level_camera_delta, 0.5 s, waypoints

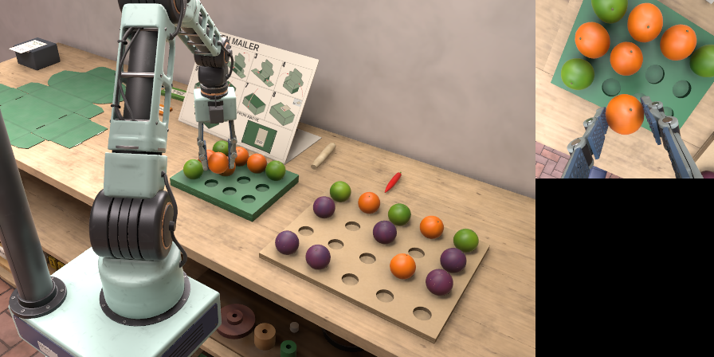R -120 734 1159, 0 100 -1, 99 0 14, 51. Base. Camera 842, 0 56 83, 100 0 0

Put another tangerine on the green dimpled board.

R477507522501497501497
